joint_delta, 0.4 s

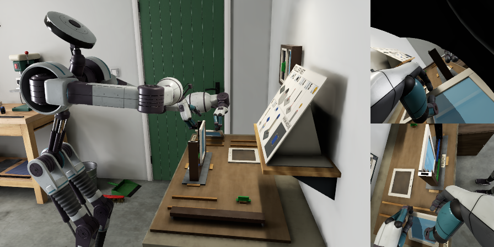R joints 106 2 -93 96 -121 84 31, 666 304 186, 54 62 -57, -4 -66 -75, 52, tips 21 22 153, 30 94 154, 6 94 155. L joints 71 40 -31 58 111 -93 -85, 781 327 107, -1 -43 -91, 1 91 -43, 5, tips 24 -39 133, 27 -74 136, 9 -55 79. Torso joints 489. Base. Camera 897 -1322 653, -18 94 -28, 98 18 -4

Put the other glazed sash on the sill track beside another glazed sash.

R491484494461494482479501t500501500i500500500m500500500 L502493536453555463480495t501493497i501508496m500500500 B500500500
